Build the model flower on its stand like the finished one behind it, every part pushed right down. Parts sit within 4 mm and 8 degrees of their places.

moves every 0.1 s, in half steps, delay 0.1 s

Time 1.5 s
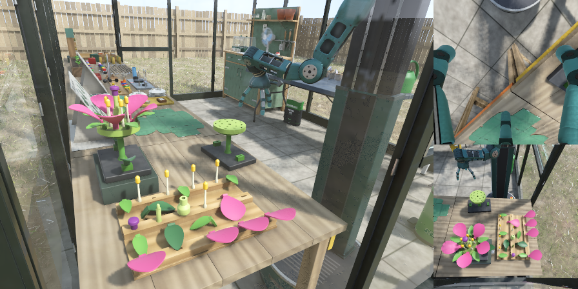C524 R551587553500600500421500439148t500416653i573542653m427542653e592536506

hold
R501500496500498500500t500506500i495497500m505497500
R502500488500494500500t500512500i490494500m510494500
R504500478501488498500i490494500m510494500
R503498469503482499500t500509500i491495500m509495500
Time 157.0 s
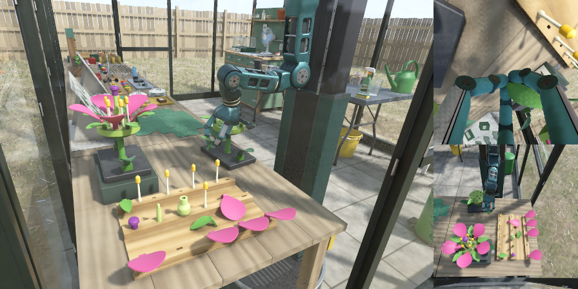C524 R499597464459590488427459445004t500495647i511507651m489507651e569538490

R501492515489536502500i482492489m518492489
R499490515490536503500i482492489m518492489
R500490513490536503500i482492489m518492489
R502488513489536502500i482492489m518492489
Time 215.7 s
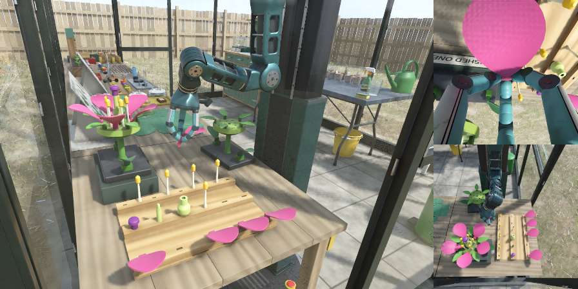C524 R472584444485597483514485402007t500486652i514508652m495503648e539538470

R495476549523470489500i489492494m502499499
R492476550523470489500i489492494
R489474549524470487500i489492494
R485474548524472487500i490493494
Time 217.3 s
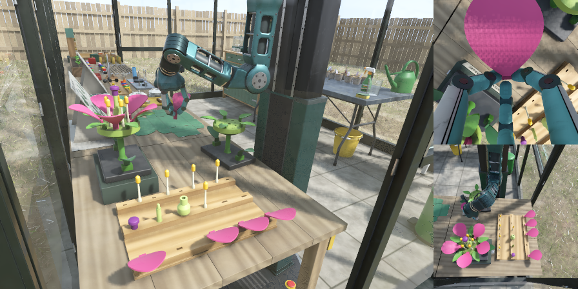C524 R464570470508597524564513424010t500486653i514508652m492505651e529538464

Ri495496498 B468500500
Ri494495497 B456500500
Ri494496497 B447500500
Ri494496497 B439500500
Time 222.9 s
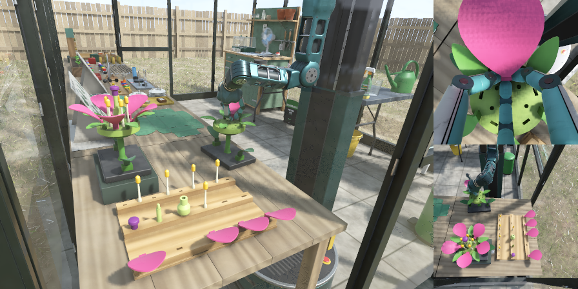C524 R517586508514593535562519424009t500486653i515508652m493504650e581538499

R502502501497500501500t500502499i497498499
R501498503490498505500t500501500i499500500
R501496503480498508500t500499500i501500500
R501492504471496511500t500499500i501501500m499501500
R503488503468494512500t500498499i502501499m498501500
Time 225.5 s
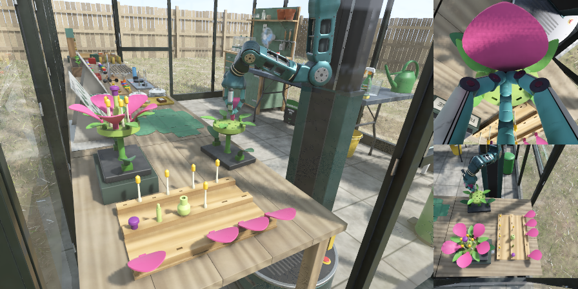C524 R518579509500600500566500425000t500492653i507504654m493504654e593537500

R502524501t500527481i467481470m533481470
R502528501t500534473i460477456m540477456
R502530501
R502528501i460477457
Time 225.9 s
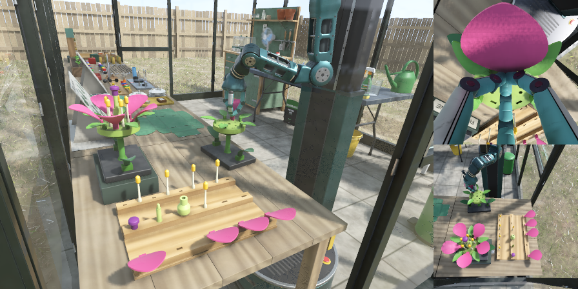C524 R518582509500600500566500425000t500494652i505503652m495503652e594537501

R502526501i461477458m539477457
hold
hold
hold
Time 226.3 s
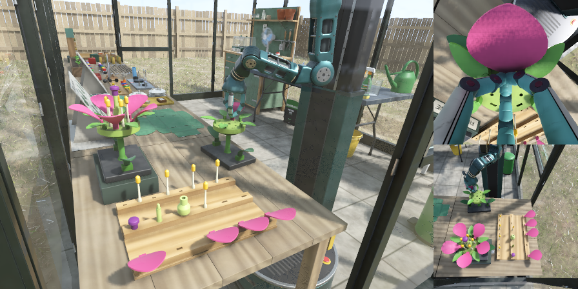C524 R518583509499600500566501425000t500494651i505503651m495503652e595537501

R499500497t500531476i462478461m538478460
R498478495t500517487i476486478m525486477
R495460485501498498500t500493498i502501496m499501495
R497456473500494500500t500480501i518510500m483510500
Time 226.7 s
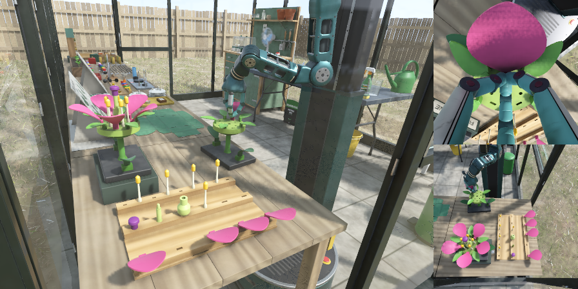C524 R518582509500600500566500425000t500494651i505503652m495503652e594537501

R502468452501482498500t500480502m482510501
R504482431499470497500i516509503
R504494418499466497500
R505498417499464497500
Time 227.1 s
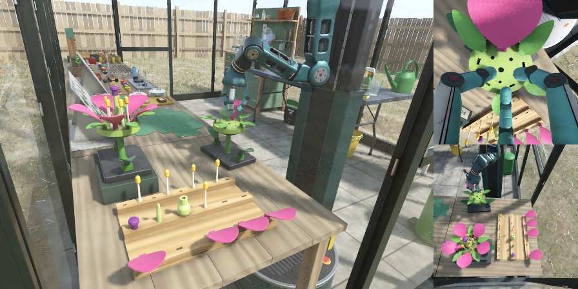C524 R518575499501600501575500433032t500474652i521512652m479512652e591538502

R507502417501462496500
R507504415501462496500
R507506415499464497500
R508508418499464497500
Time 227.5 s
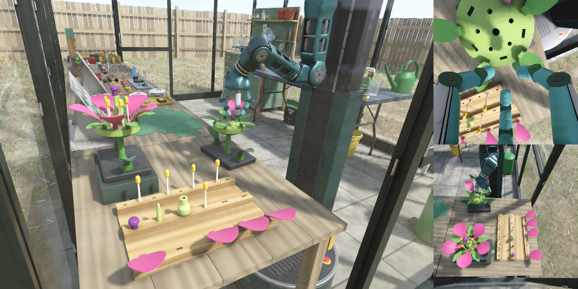C524 R519575481502600503590499456038t500473652i523514652m476514652e588538503

R510510421498462499500
R511514423496462499500
R514518426496464499500
R514520426498464499500
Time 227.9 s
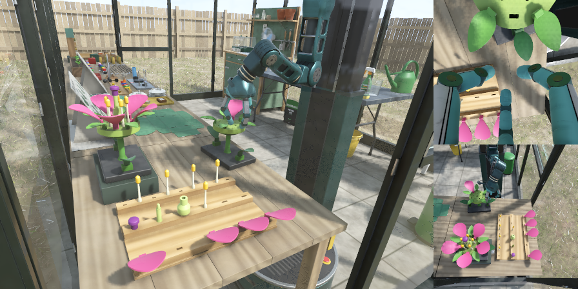C524 R522577464503600503598498482038t500473652i524514652m476514652e584538502

R515520424498462499500
R514520426496462499500
R514520426496464499500
R514522426498464499500
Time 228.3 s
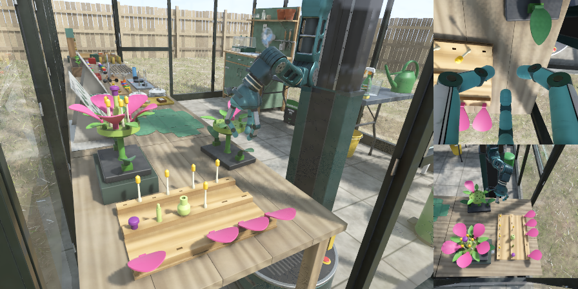C524 R525581448503600503600497509038t500473652i524514652m476514652e581538499

R514522426497464501500
R516522427497464501500
R516520425496462499500
R515520424496462499500
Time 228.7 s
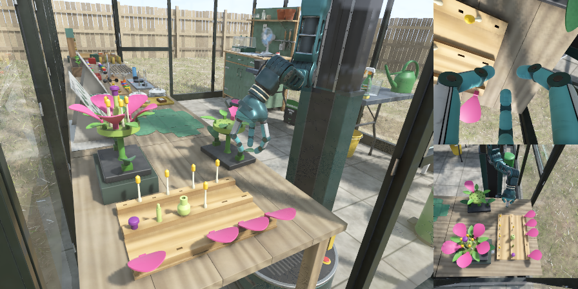C524 R528586433502600502594497535038t500473652i524514652m476514652e578538493

R516522427497464501500
R516522425497464501500
R516520425497462501500
R516520425497464501500
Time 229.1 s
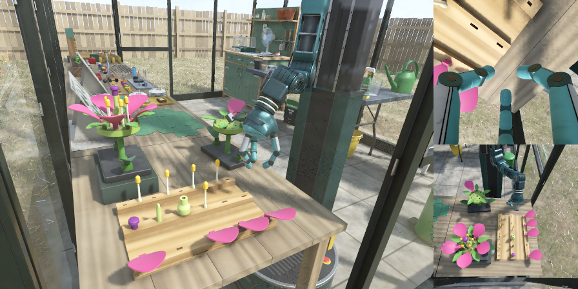C524 R531590419501600502582498557038t500473652i524514652m476514652e574537485

R518520428497464501500
R516518431497466501500
R514516443497472501500
R511512457496480499500
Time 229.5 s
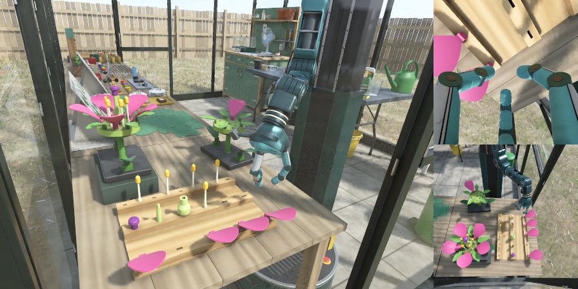C524 R535595401500600501562499579038t500473652i524514652m476514652e572534476

R506506477498488499500
hold
hold
hold
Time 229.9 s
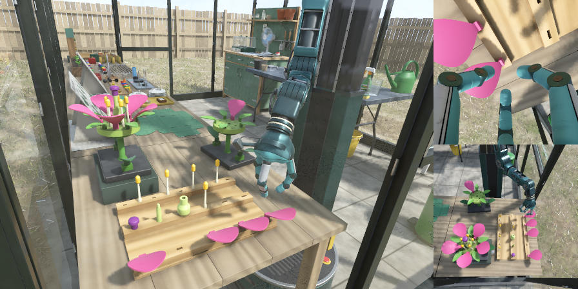C524 R537597395500600501554500584038t500473652i524514652m476514652e570533471

hold
R500526500
R499550502
R499564502
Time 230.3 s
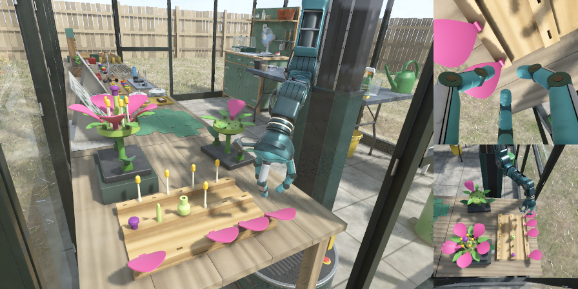C524 R537597395500600500554500584038t500473652i524514652m476514652e570533471

R497564501
R498556499
R501544498
R502530494
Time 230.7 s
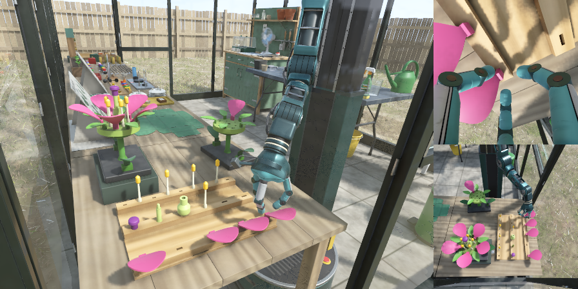C524 R537612396500600501554499584038t500473652i524514652m476514652e569531468

R505522493
R505510493
hold
hold
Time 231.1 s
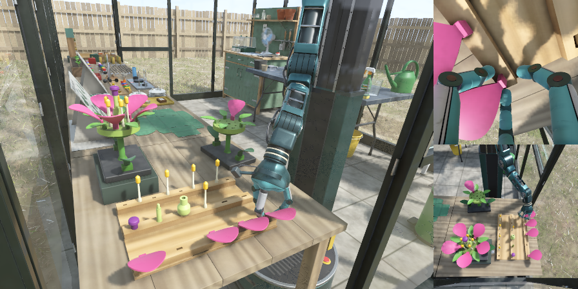C524 R537616395500600500554500584038t500473652i524514652m476514652e568530465

hold
Rt500506500i496498500m504498500
Rt500511500i491495500m509495500
Rt500512500i490494500m510494500
Rt500502499i498499499m502499499
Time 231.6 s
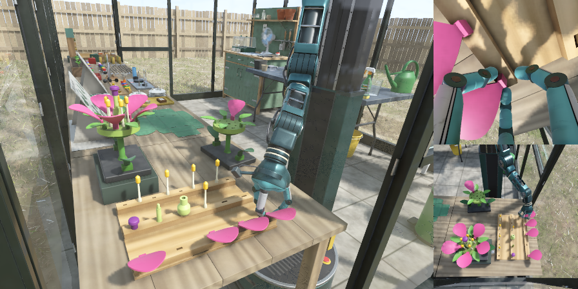C524 R537616394500600500554500584026t500480653i519511653m481511652e568530465

Rt500506497i492495496m508495496
Rt500511494i487492492m514492492
Rt500514494i485491492m516491492
Rt500509497i492495497m511494495
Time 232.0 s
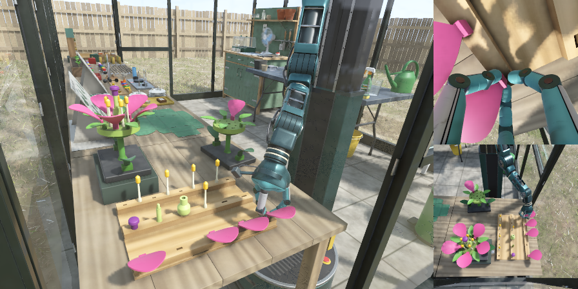C524 R537616394500600500554500584011t500485651i508505648m486508651e568530465

R500496500m511494495
R500488500t500509496i499500500m512493494
R499478502
R499466502t500510495i498499498
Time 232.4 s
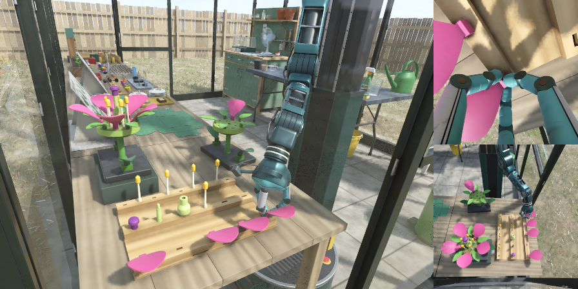C524 R537615394500600500554500584007t500485652i504503647m486508651e568530465

R498450506m512493493
R495434513498504499500i497498498
R488428534498514499500t500511494m513492492
R479436563498526499500t500512494i495497497m515491491
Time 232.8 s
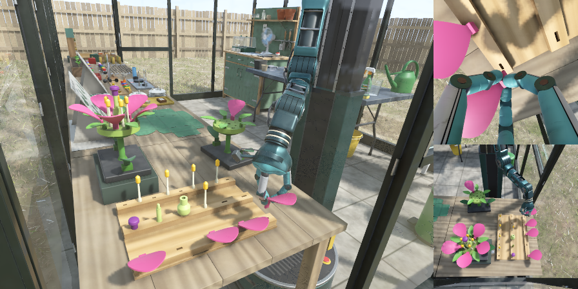C524 R537605396500600499555501584006t500486651i504502646m487508651e570532471

R473448582498534499500
R470458589496538499500
R470462589496538499500
R470466589498538499500
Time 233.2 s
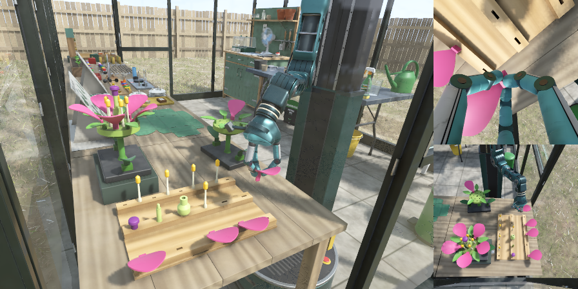C524 R531592413500600496574502567005t500486651i504502646m487507650e574536484

R471466587498538499500
R471468587497536501500
R472468588497536501500
R472468588497536501500
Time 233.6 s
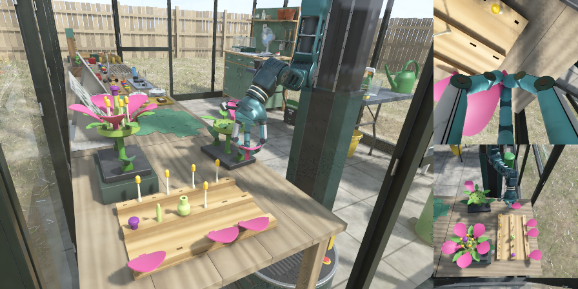C524 R525585432499600493589504545005t500486651i504502646m487507650e578538495

R473466586497538501500
R474466584497538501500
R474468582497536503500
R476470585495536502500
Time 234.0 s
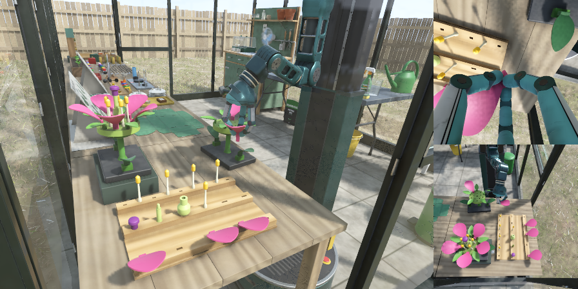C524 R519578450496600491598505518005t500486651i504502646m487507650e584538502

R478472585495536502500
R476472585497536503500
R475478587497538503500
R474486589497538503500
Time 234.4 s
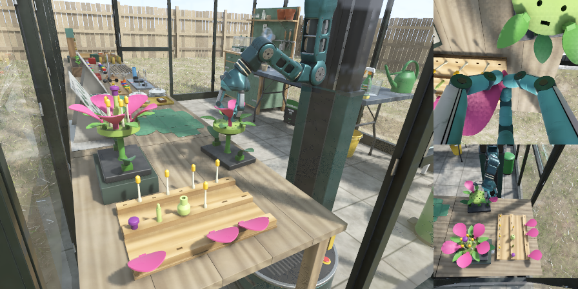C524 R513572468492599488599507491005t500486651i504502646m487507650e589538504

R477492587497536503500
R478496585499534504500
R482498574499530504500
R485500558499522502500
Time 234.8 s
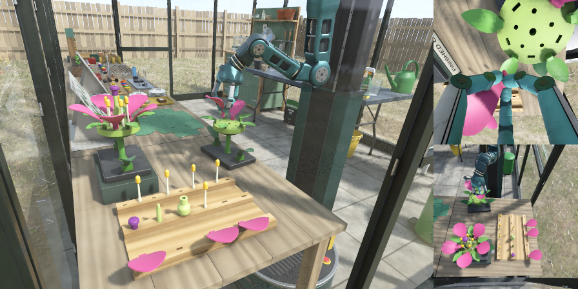C524 R508570486486598488594509466005t500486651i504502646m487507650e592537503

R490500539499514502500
hold
R499500504502502501500i495497497m514491492
hold
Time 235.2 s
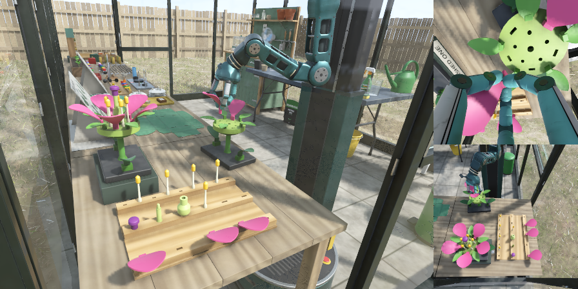C524 R506570493484598488590509458005t500486651i504502646m487507650e593537501

hold
R499528497505500498500
R499554497508500495500
R499556497508500496500
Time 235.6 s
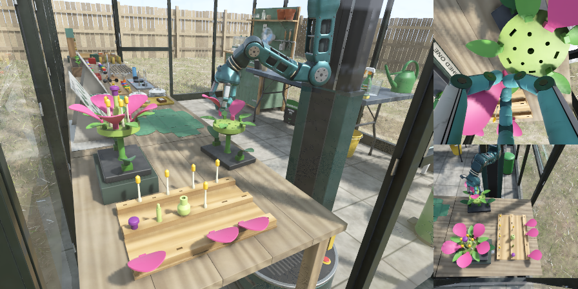C524 R506574493486599491590509458005t500486651i504502646m487507650e593537501

R498542499m514491492
R500524500m514491492
R502508501500500500500m514491492
Rm514491492
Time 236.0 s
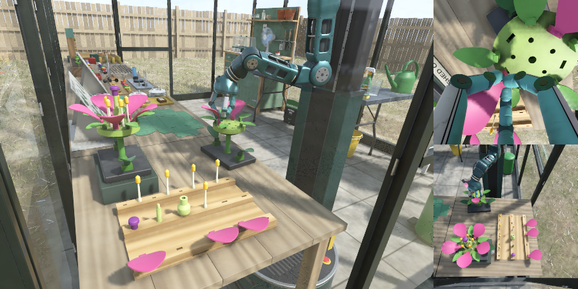C524 R506582493487599494590509458005t500486651i504502646m487507651e593537502

Rm513491492
Rm513491492
R498504499m513490492
R498508499m513490492
R500512500m513490492
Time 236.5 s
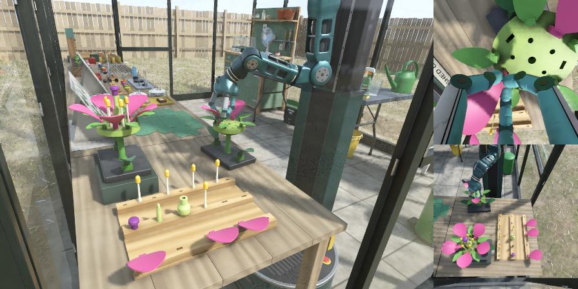C524 R506582493487599494590509458005t500486651i504502646m487507651e593537502

R500512500m513490492
Rm513490492
Rm513490492
Rm513490492
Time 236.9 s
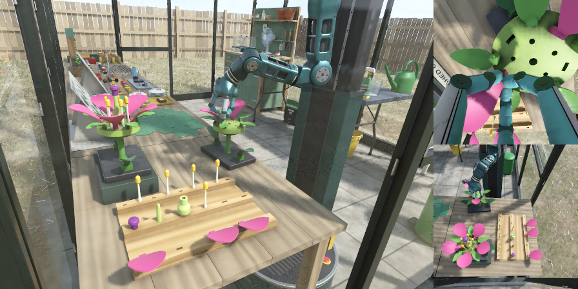C524 R506583493486599494590510458005t500486651i503502645m487507651e593537502

R502506501m513490492
Rt500514492i493496495m516488489
R502510501t500518489i488493491m522485484
R502514501t500519489i487493491m522485484
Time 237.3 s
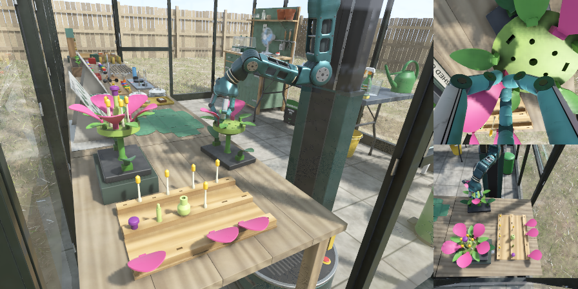C524 R506584493486599494590510458004t500487651i503502645m487507650e594537502

R502516501m522485484
R504518501m522485484
Ri490494493m522485484
Rm522485484
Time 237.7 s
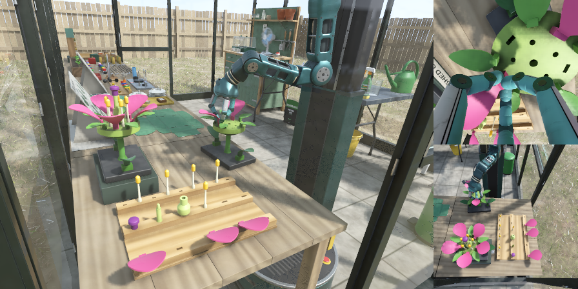C524 R506584493486599493590510458002t500487650i501501644m488507650e594537502

Rm522485485
Rt499519489m522485485
Rt499519489i491495494m521485484
R504512501t499519489m521484484
Rt499519489m521484484
R506512502t499519489m521484484
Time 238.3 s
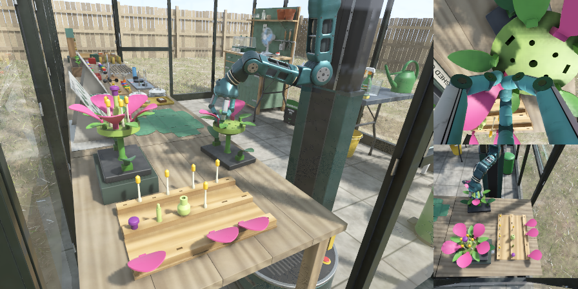C524 R506585493486599493590510458002t500487650i501501644m488507650e594537502

Rt499519489m521484484
R505510504t499519489m521484484
Rt499519489m521484484
Rt499519488m521484484
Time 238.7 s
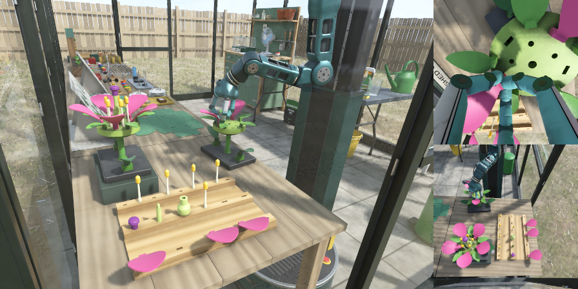C524 R506585493486599493590510458002t500487650i501501644m488507650e595537502

R504508501t499519488m521484484
Rt499515492i493496496m516487489
R502504501t500505498i498499499m506495497
R500500500t500499500i501500500m499500500
R498500499t500499500i501501500
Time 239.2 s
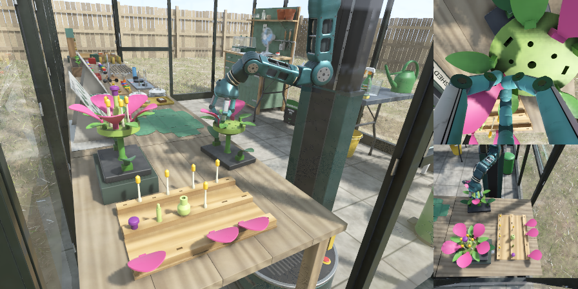C524 R506585493486599493590510458003t500487651i501501644m487507650e595537502

R498500499501500498500t500498500i502501500m499501500
R502490501503500492500t500498500i502501500m499501500
R504478501507500488500i502501500
R502470501508500484500t500499499m499501499
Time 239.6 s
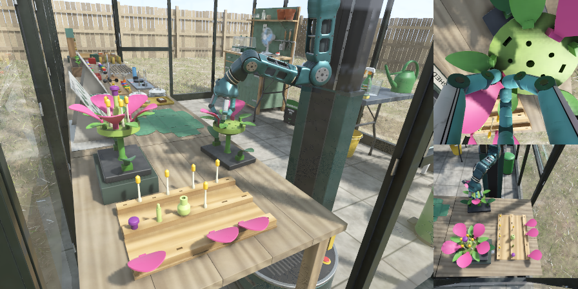C524 R507584493490599495590507458009t500483651i503502644m485509651e593537502

R500470500508500484500
R500482500504500489500t500498501i507504504m499501501
Rt500497502i510506506m498501502
R502500501t500496501i511507506m498501502
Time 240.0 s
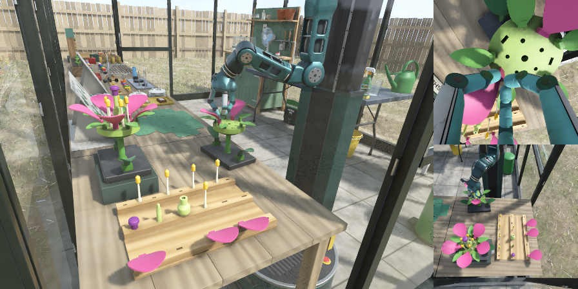C524 R507579494499600499591501458013t500482651i507504646m484509651e586538501

Rt500497500i509505504m498501501
Rt500502501i503502503m501500501
R498502499501500498500i500500502m503498501
Ri498499501
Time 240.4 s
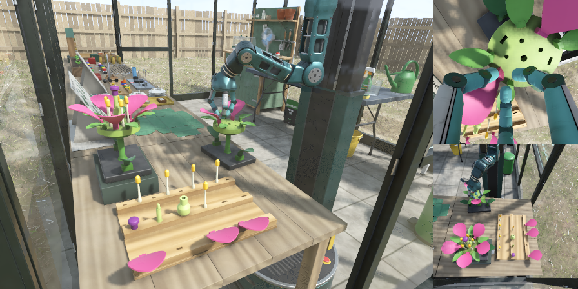C524 R507579494499600499591500458023t500480652i517510652m483510652e586538501

Rt500506500i496498500m504497500
R496500499t500506500i496498500m505497500
R495500496t500506499i496498500m505497499
R493502495t500506500i496498500m505497500
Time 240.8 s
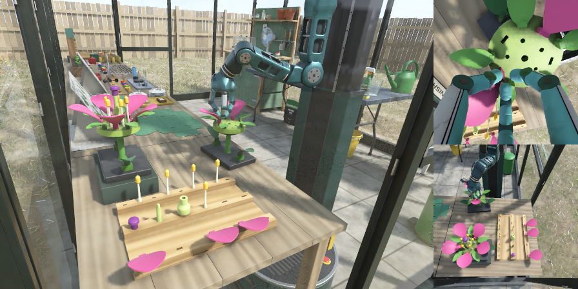C524 R507579493500600500591500458012t500486653i513507652m487507653e585538500

R495504496t500506500i496498500m505497500
R495506496i496498500
R496510499t500505500i496498500m505497500
R500514500i496497500
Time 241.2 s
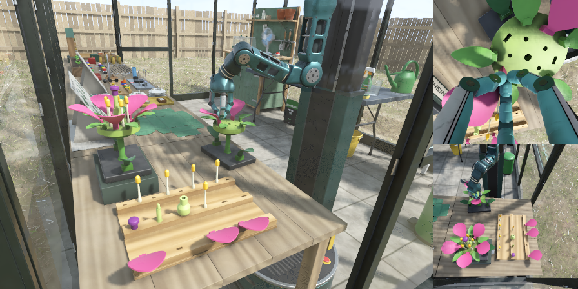C524 R506580493500600500591500458002t500492653i509505653m492505653e584538500

R502522501i495497500
R504530501t500509495i490494494m511494494
R504538501t500522486i473485479m527484479
R502542501t500533474i462478460m539478461
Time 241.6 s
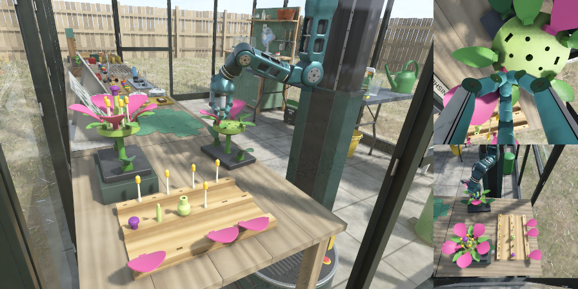C524 R506581493498600499591501458000t500494653i507504653m493504653e584538500

R502536501t500535472i460477456m541477456
Ri461477457m540477457
R503524499i461478458
R496502499500500500500
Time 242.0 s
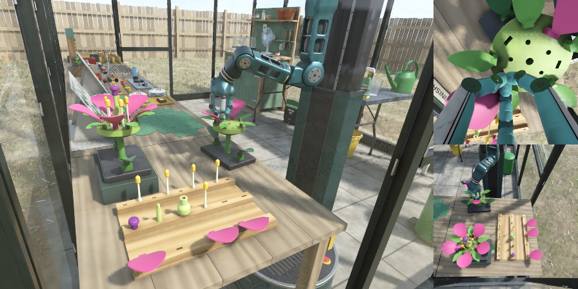C524 R506583493498600500591501458000t500495652i506503652m495503652e585538500

hold
hold
hold
hold
